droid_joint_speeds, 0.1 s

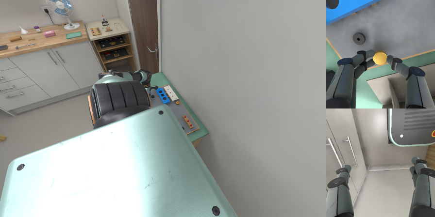R joints -6 2 32 0 -24 -88, 184 -265 627, 3 -4 -100, 2 100 -4, 126, tips 0 -75 146, 12 74 147, -12 74 147. L joints -15 60 52 74 -60 30, 253 708 915, 0 1 -100, -39 -92 -1, 23, tips 0 21 145, 12 -20 147, -12 -19 146. Torso joints 930. Base. Head 65 54. Camera 84 69 1682, 25 53 -81, 90 -43 0

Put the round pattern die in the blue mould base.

[0.02, 0.00, -0.02, 0.01, 0.00, -0.01, 0.00, 0.000, 0.000, 0.000, 0.000, 0.000, 0.000, 0.000, 0.000, 0.000, -1.08, 0.66, 1.19, 0.44, 0.52, 0.05, 0.94, 0.000, 0.001, 0.010, 0.000, 0.000, 0.000, 0.000, 0.000, 0.000, -0.001, 0.000, 0.000, 0.00, 0.00, 0.00]
